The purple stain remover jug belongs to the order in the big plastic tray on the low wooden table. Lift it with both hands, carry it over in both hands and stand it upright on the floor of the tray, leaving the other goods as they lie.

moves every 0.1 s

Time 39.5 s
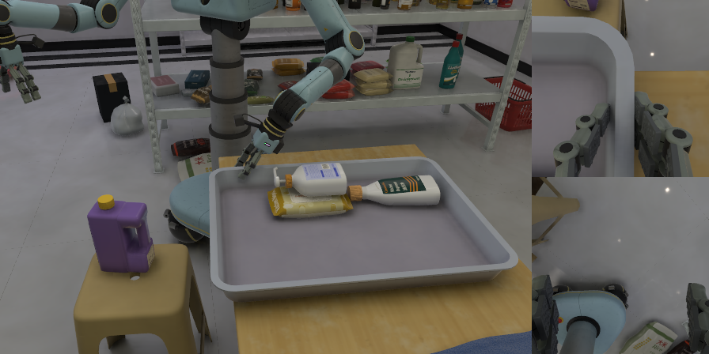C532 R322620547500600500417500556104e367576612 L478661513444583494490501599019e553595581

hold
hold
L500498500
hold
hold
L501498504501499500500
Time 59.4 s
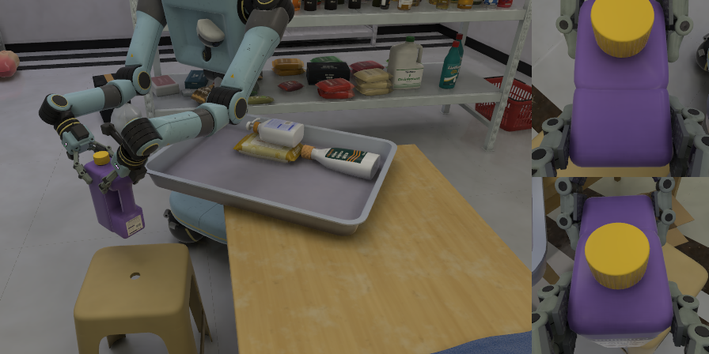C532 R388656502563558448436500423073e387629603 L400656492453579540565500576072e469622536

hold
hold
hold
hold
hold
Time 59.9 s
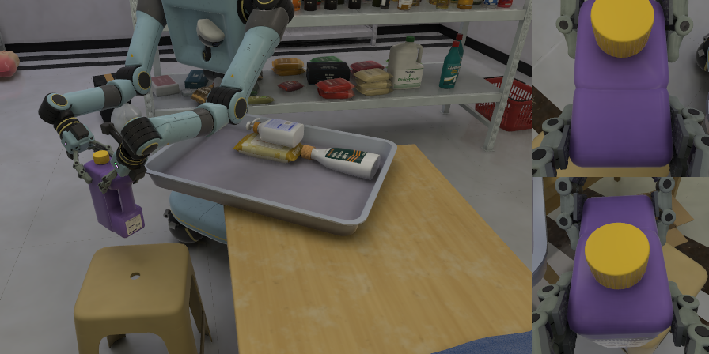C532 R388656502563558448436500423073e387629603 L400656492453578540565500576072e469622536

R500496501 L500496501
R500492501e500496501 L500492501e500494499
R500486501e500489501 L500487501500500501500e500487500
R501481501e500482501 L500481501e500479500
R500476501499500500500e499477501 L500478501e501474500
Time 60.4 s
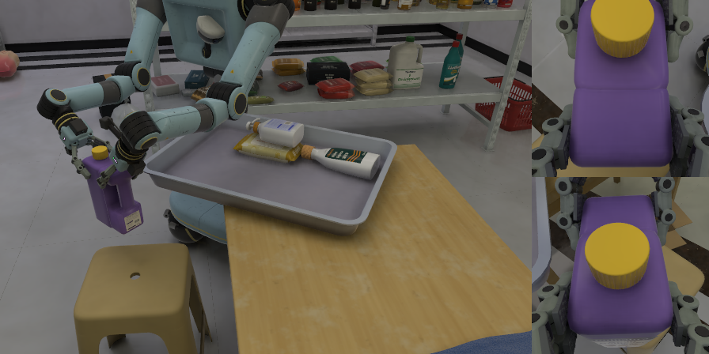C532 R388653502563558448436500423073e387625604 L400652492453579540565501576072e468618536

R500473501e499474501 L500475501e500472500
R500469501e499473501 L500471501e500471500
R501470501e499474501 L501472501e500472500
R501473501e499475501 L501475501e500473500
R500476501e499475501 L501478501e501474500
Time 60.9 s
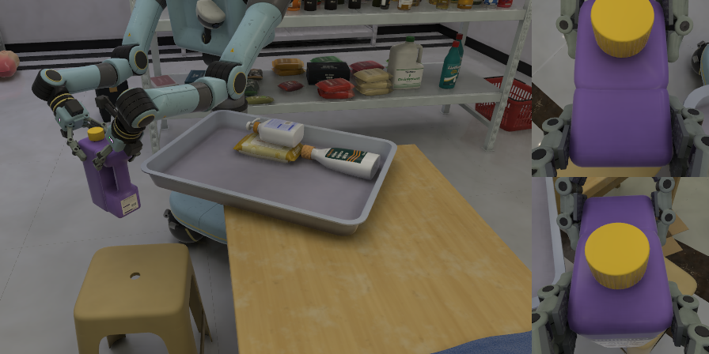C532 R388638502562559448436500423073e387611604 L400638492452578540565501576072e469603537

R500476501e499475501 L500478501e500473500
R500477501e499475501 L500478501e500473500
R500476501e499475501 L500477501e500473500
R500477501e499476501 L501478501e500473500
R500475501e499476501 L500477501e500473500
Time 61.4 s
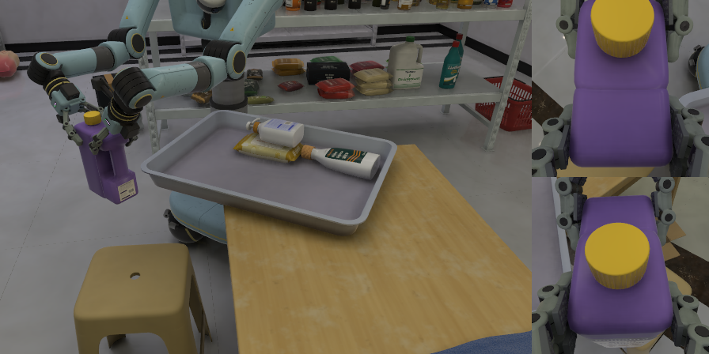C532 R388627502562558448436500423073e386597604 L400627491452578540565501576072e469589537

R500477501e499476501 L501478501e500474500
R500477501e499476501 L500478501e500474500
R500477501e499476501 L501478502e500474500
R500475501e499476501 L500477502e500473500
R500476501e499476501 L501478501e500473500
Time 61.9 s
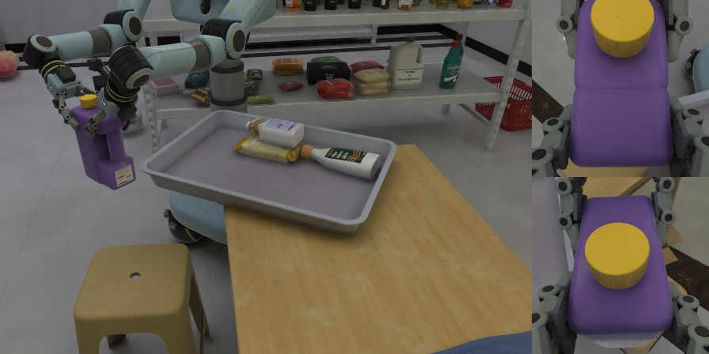C532 R388616502562558448436500423073e386584604 L400616491452578540565501576072e469576537

R500477501e499476501 L501479501e500473500
R501476501e499476501 L501478501e500473500
R500475501e499476501 L500476502e500473500
R500475502e499476501 L501477502e500473500
R500476501e499475501 L501477502501500500500e500472500
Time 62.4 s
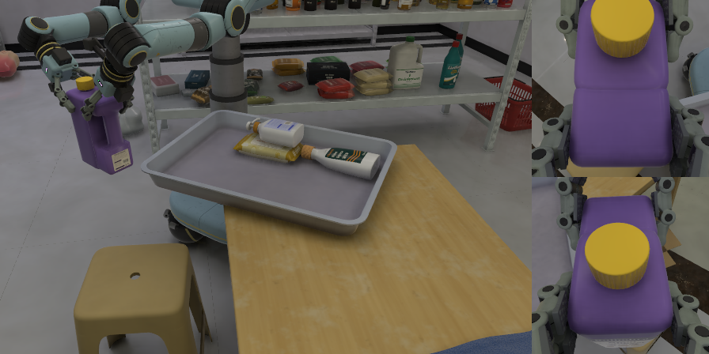C532 R388606502562558448436500423073e386571605 L400606491452578540565501576072e469562537

R500476501e499475500 L501477501e500472499
R500477501e499476501 L501478501e499473499
R500481501e499477501 L501482502e499473499
R500485501e499480501 L501486501e499477499
R500490501e499489500 L500492502e499486499
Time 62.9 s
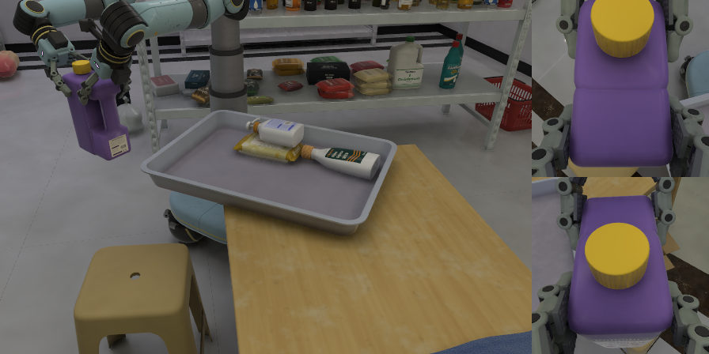C532 R388596502563558448436500423073e385558605 L400596491452578540565501576072e468549537

hold
hold
L501497501
hold
hold
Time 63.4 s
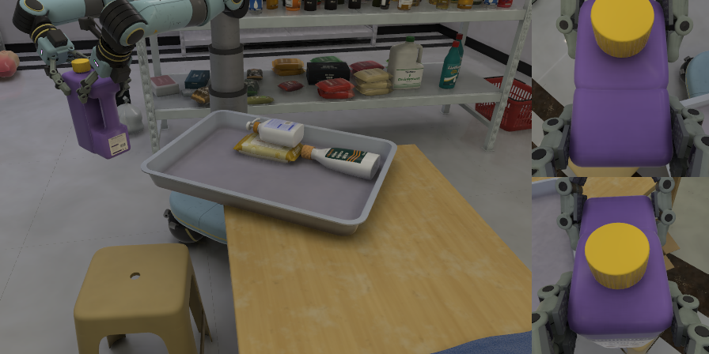C532 R388596502563558448436500423073e385558605 L400595491452578540565501576072e468548537

R505499502499500499500 L506500503500500499500
R511501504498499498500 L511501505499499498500
R517504508496497496500 L518503509498498497500
R520506512495496495500 L522504513497496496500
R523510518494494493500 L524507520496495494500
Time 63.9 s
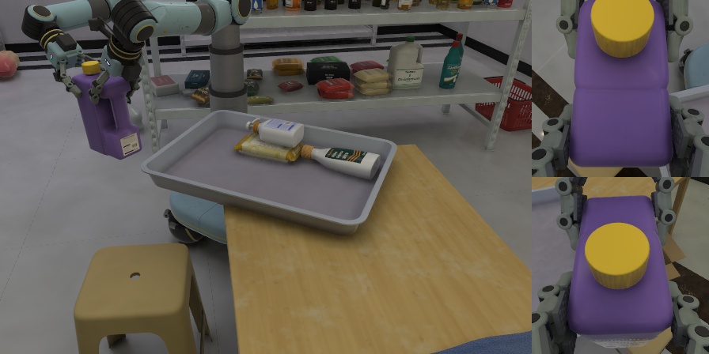C532 R394598505567553448439500421073e388562607 L407597495455582536562501578072e473559542

R524513522494493492500 L526509525496493493500
R524517526493491491500 L526512530495492492500
R524520529493491490500 L525514533495491491500
R523522531494491490500 L524517535496492491500
R522523532495492491500 L522518536497492492500
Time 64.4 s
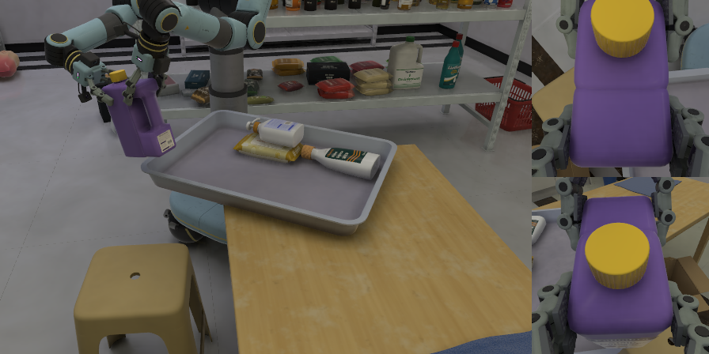C532 R406609517581536454451500413073e392572615 L420605510465591520551500586072e482579561

R522524531496492492500 L522519535497492492500
R522525530496492492500 L522521534497493492500
R522527529497493493500 L521522533498494493500
R522527529498494494500 L520523532499495494500
R520525526498495496500 L518522528499496495500
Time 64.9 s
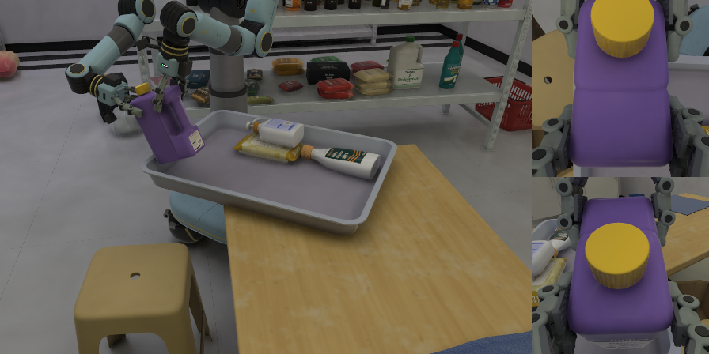C532 R418623533590521463462500408073e394576620 L431617527475596511539500592072e487590583

R518523521498496497500 L516520523499497496500
R515519516499497498500 L513517518
R512516513499498499500 L511515514500499498500
R510512511 L509511511
R509509509500499500500 L507508509
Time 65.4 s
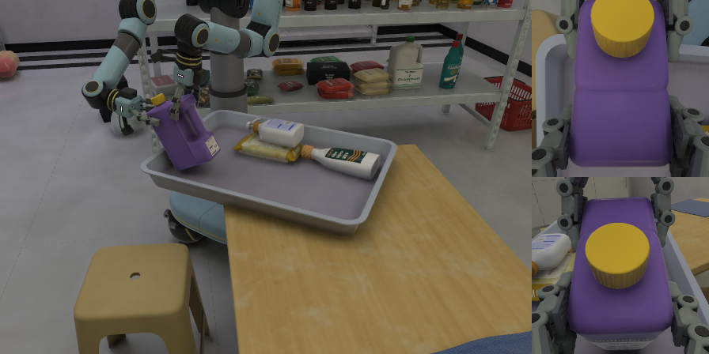C532 R425633541593516466465500406073e395577621 L438626536479597508536500593072e493593596

R506507505 L505505506500500499500
R504505503 L503504503
R501502501 L500501501
hold
hold
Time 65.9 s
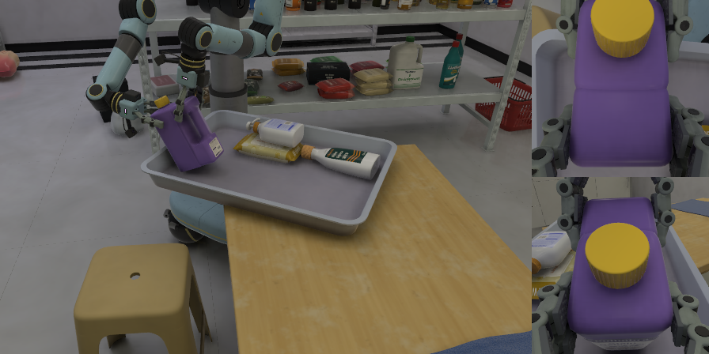C532 R426635543593515466466500406073e394576621 L440628537479598508535500593072e494593598

R501503500500500501528
hold
hold
hold
hold
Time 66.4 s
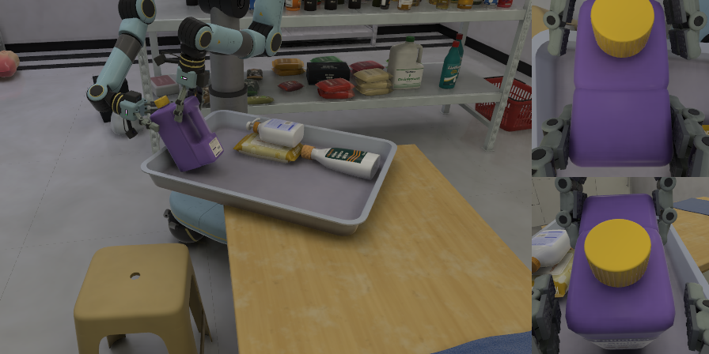C532 R427636542593516466466499406101e394576620 L440628537480598508536500593073e494593598

hold
R498499501 L501501500501500500500
R492497503 L504502499502500503500
R484494506 L509502497502500506500
R473489509 L515503495504500509500
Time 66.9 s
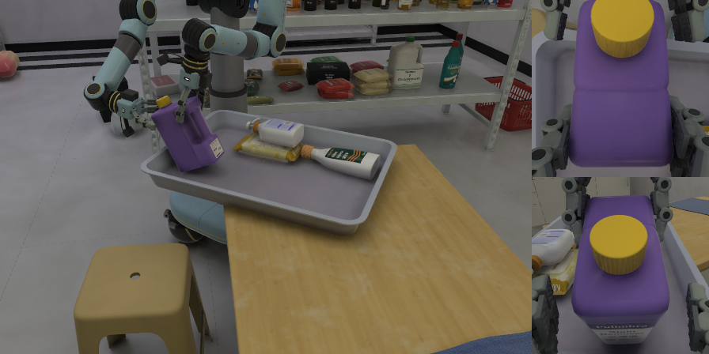C532 R423635544593516466466499406104e394578623 L441628537475596510536500593073e499594595

R465485513 L519504493504500511500
R459481515 L521505492504500512500
R457480516 L521506492504499512500
R461481514 L521507492504499511500
R469485512 L520507493504500511500
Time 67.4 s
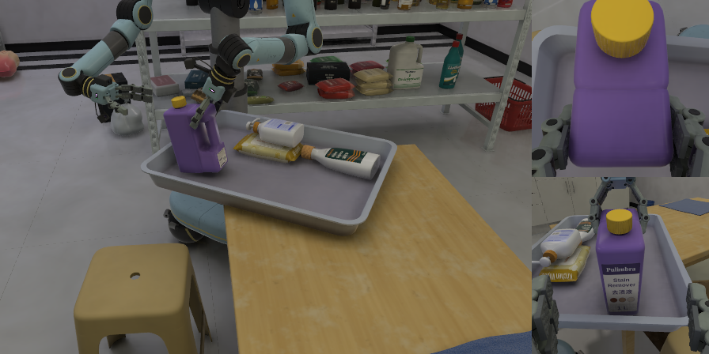C532 R405627550592517466465499406104e388582632 L450631534455588517536500593073e526590586

R483491507 L518506494503500509500
R494496502 L514504495503500507500
L510502496502500504500
L507501497501499502500
L505500498500499501500
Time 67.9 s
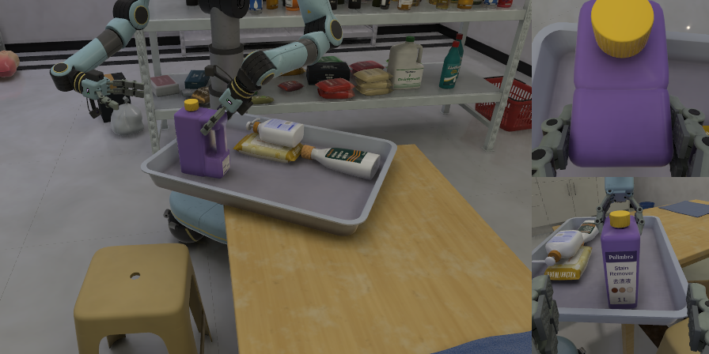C532 R399624552593516466466499406104e385582634 L457634531441578522536500593073e538586583

hold
hold
hold
L500499500499500499524
hold
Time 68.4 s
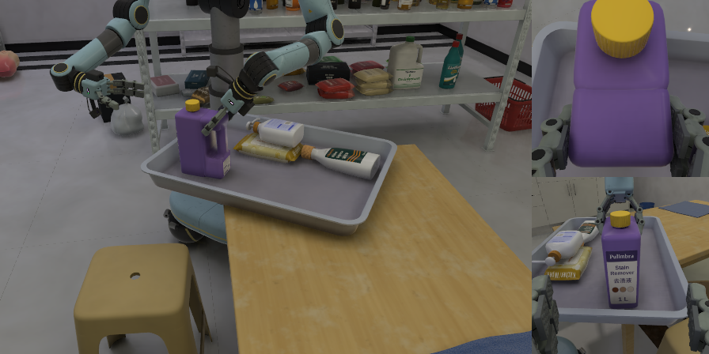C532 R399624553593516466466499406104e385582634 L458634531441578522536501593079e538586583

hold
hold
hold
hold
L503496500
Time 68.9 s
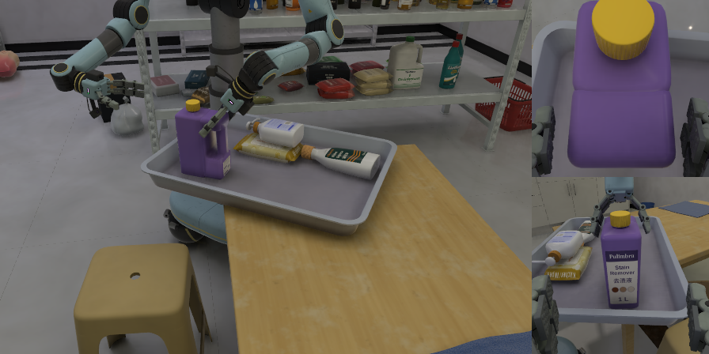C532 R399624553593516466466499406104e385582634 L458634531441578521535501593103e538586583

L508489498
L516480496
L523471495
L527469504
L529473521
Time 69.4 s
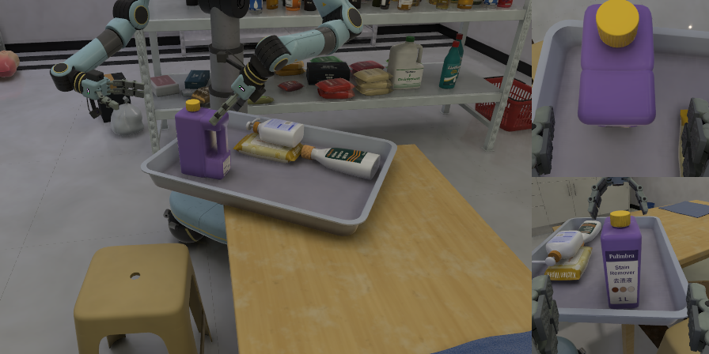C532 R399624552593516466466499406104e385582634 L467623530442578521536501593103e553577578

L523483539
L514495550
L506506555
L502512556
L499515556500501499460
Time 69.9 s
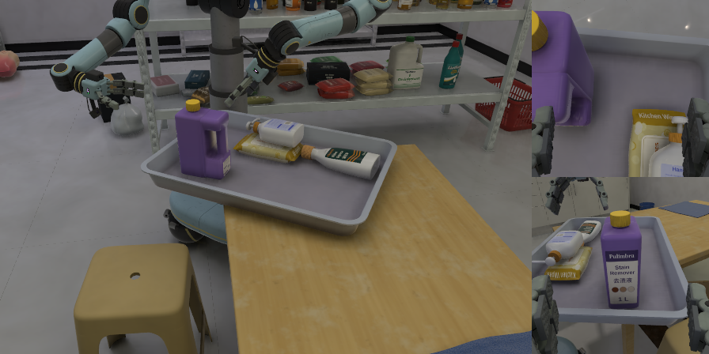C532 R399624553593516466466499406104e385582634 L473622555442578521535501593103e571564589

L497517555500501499460
L495519554501501499460
L495521553501500499460
L494523552
L493525551
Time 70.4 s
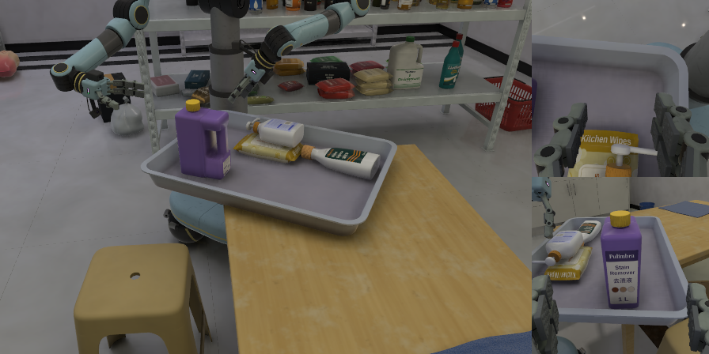C532 R399624553593516466466499406104e385582634 L472631580442579521535501593059e561572624

L491528549501501500500
L491531546
L491533541
L492533533
L494531523
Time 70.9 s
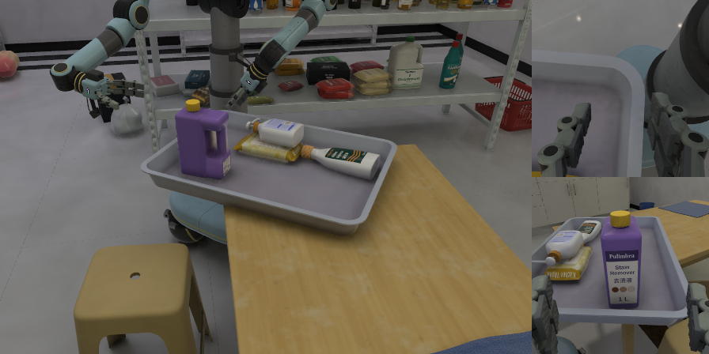C532 R399624553593516466466499406104e385582634 L467648603442579522536501593054e541571652

L497526512500501499500
L499517505
hold
hold
hold
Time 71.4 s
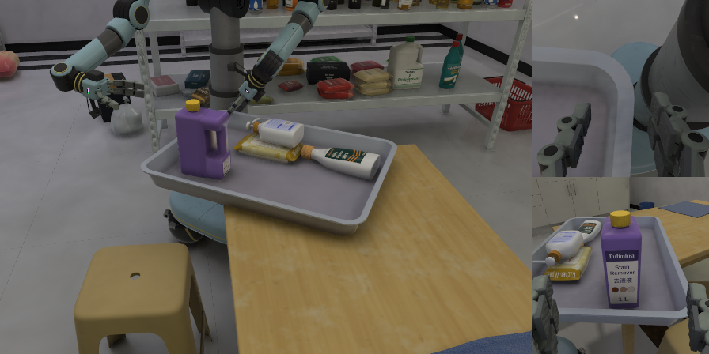C532 R399624553593516466466499406104e385582634 L466657608443579522537500593054e536572653

L500500500
L501501499500500500489
L506503497500499498500
L510507495499499497500
L509509496499500497500
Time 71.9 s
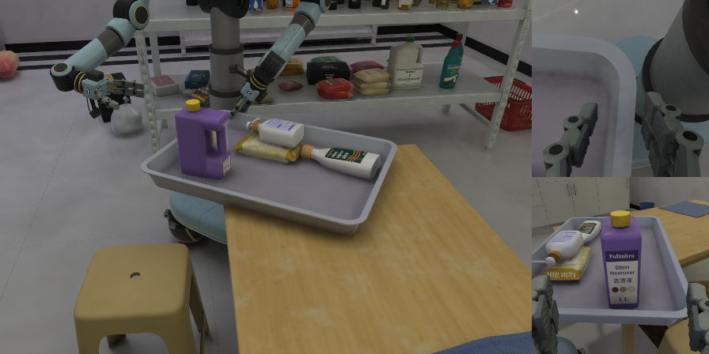C532 R399624553593516466466499406104e385582634 L468659606445581521536500593043e538572652

L506510498499500498500
L503506499
hold
L500500500
L500500500500500499469
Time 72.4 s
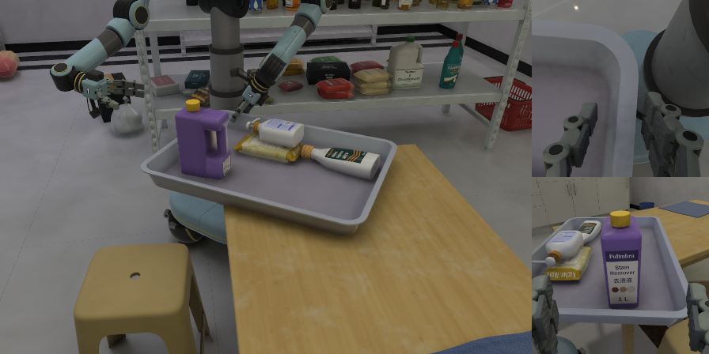C532 R399624553593516466466499406104e385582634 L469661606446582520536500593043e538573651

hold
L500500500500500500500
hold
hold
hold
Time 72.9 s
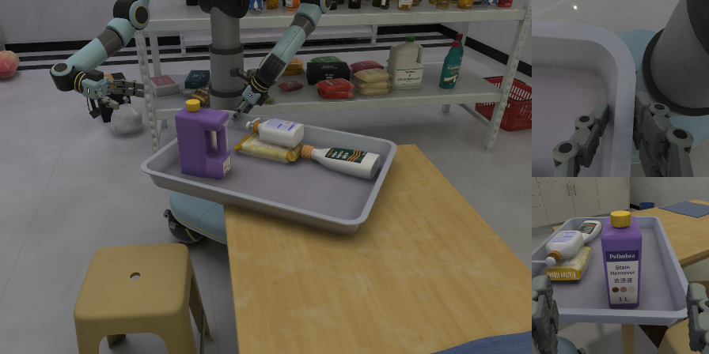C532 R399624553593516466466499406104e385582634 L469661606447582521537501593021e538573651

R500500500
hold
hold
L498500496502496500500
L496500494502494500500
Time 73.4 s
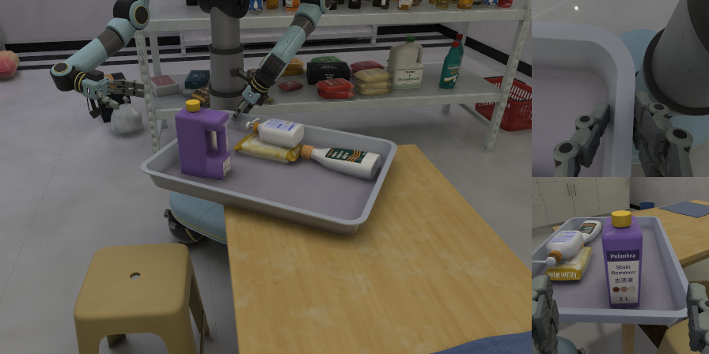C532 R399624553593516466466499406104e385582634 L469661605446582520536502593020e538573651

L493500490502492499500
L491500487502490499500
L489500482502487499500
L487500478502485499500
L486500473502486499500
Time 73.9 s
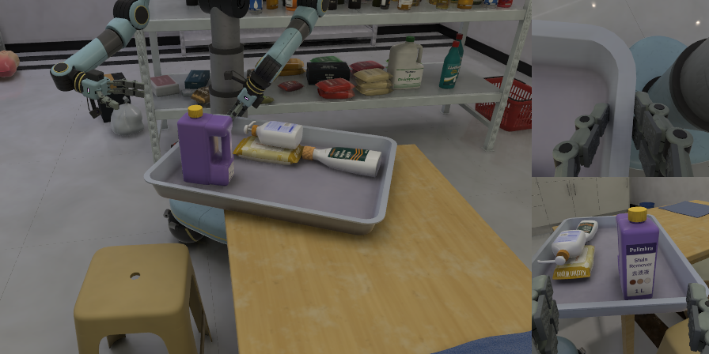C532 R399624553593516466466499406104e385582634 L464661598444582512524502597021e535575649

L485500470502487499500
L486500467502489499500
L488500466502490500500
L490501465502491500500
L492501465502492500500
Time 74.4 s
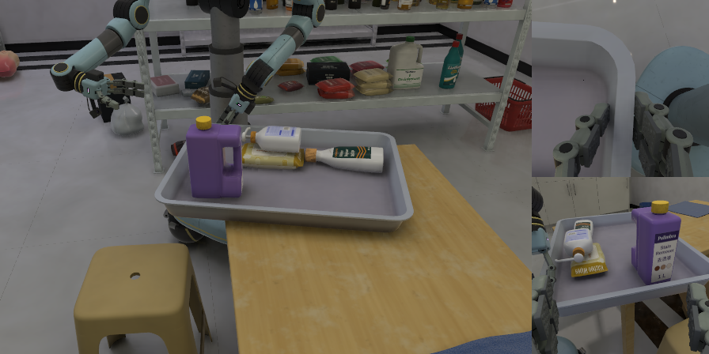C532 R399624553593516466466499406104e385582634 L457661580443582503507501600020e531582641

L495501465502492501500
L497501465502492501500
L498501468502493501500
L500501473502495501500
L501501479502496501500
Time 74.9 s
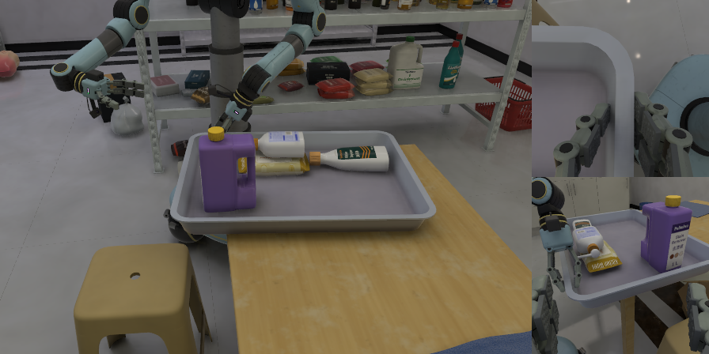C532 R399624553593516466466499406104e385582634 L456661565443582497498501600019e531587629

L502501483502496501500
L502501488
L502501492502497501500
L501501495502498501504
hold
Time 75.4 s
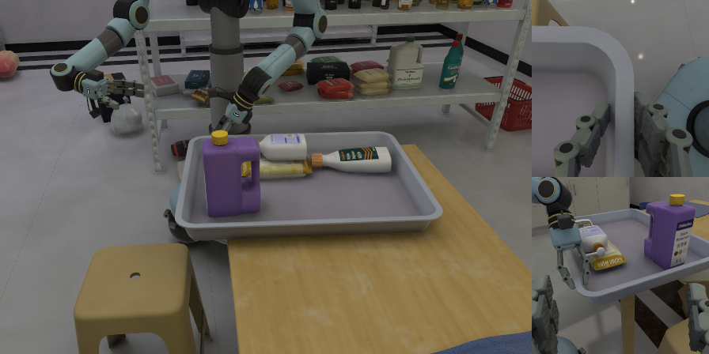C532 R399624553593516466466499406104e385582634 L456661560444582496495501600019e532588624

hold
hold
hold
hold
L503501497
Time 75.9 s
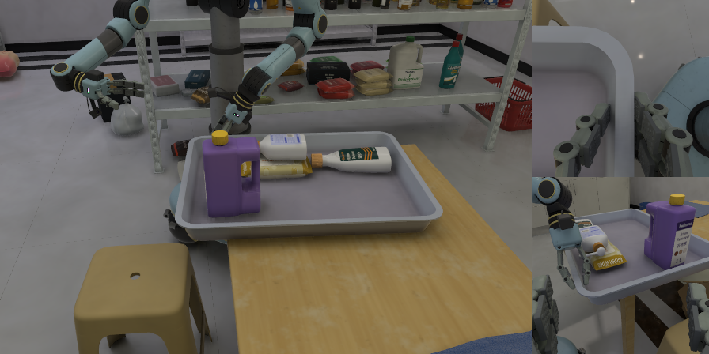C532 R399624553593516466466499406104e385582634 L456661560444582496495501600019e532588624

L505501495
L508501492
L510501489502500501500
L513501485502501501500
L516501481
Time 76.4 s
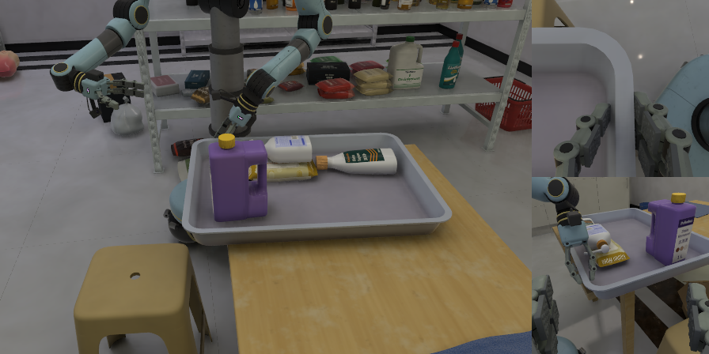C532 R399624553593516466466499406104e385582634 L459661555443582497497501600019e535588619

L518501476501501501500
L520501473
L519502471
L518502470501498500504
L517502470
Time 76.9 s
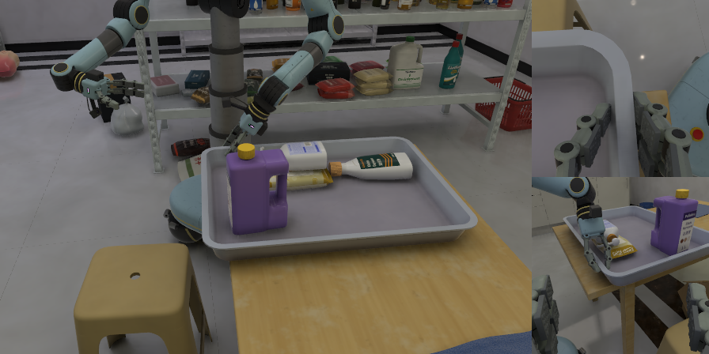C532 R399624553593516466466499406104e385582634 L467661541442582497496501600018e542587606

L517502469
L515502469
L514502468502499499500
L513502468
L512502469
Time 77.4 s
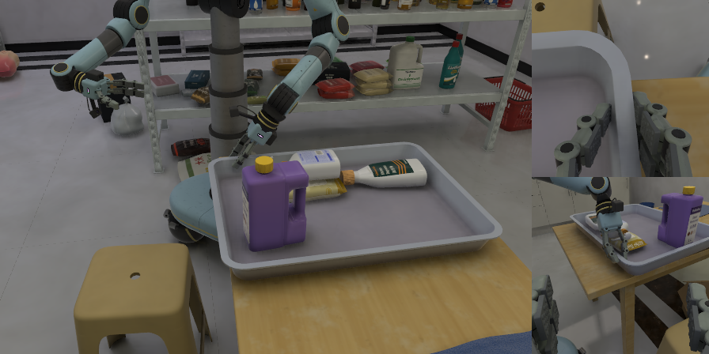C532 R399624553593516466466499406104e385582634 L473661525442582496494501600017e544585593

L510502472501501499504
L508502475
L506502480
L505502484501502500500
L503502489
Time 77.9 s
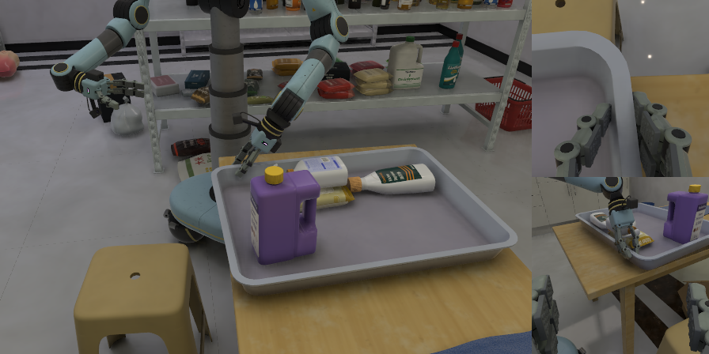C532 R399624553593516466466499406104e385582634 L476661515443582495492501600017e542585584

L503502492
hold
L502502498
hold
hold
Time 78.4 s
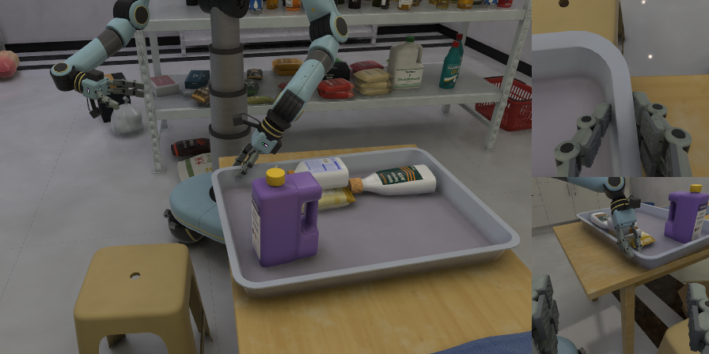C532 R399623553593516466466499406104e385582634 L476661513443582495492501600017e541584583

hold
hold
L502502499501503500523
hold
hold
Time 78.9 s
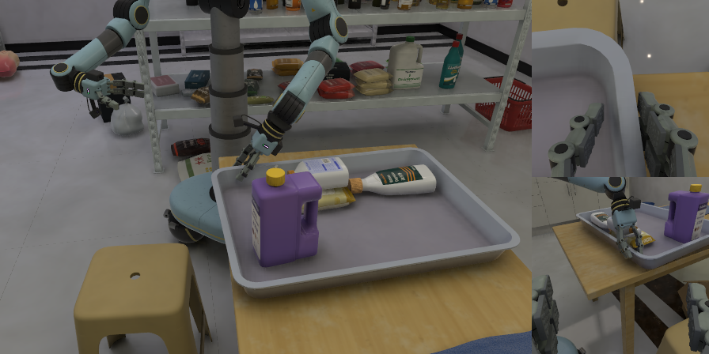C532 R399624552593516466466499406104e385582634 L476662513443582496494501600038e541584582

L500499501501501500500
hold
L500500501
L500496500
L500487500
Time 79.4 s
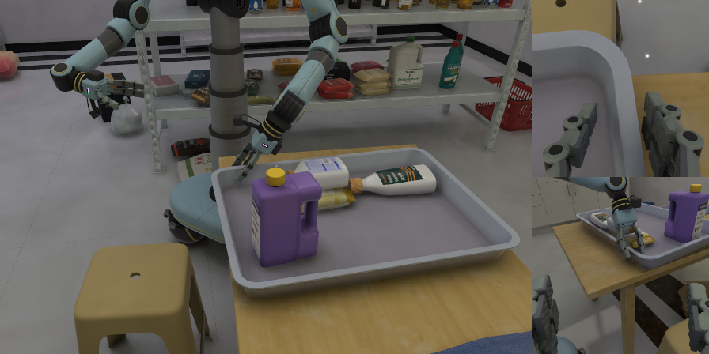C532 R399624553593516466466499406104e385582634 L476660513443582497494500600043e541584582

L502476502
L503467504
L512466512501500496500
L524472523502499490500
L536482531502499485472
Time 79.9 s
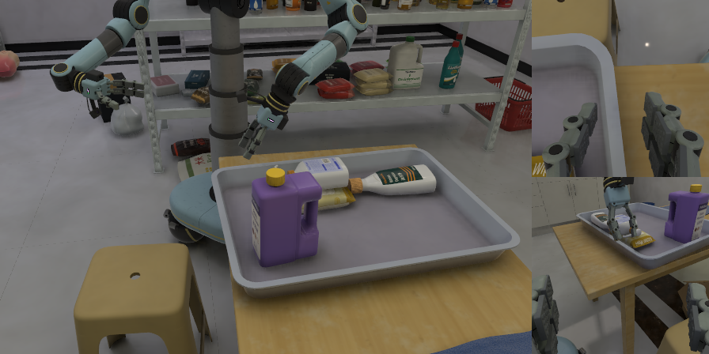C532 R399624553593516466466499406104e385582634 L483646520451587497493499600043e555577584

L544491532502499483500
L548498530502498483500
L550502528503498483500
L552503527503499483500
L553504525503499483500
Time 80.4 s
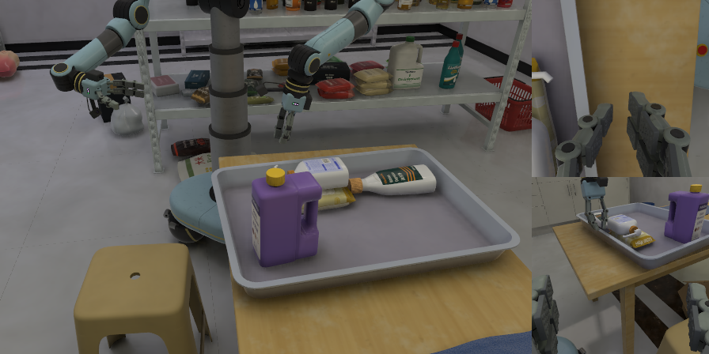C532 R399624553593516466466499406104e385582634 L509645535480598499490498599015e573561586

L553506524503498482500
L553507522503498482500
L554507521503499482500
L555508520503499482500
L555508518502498482500
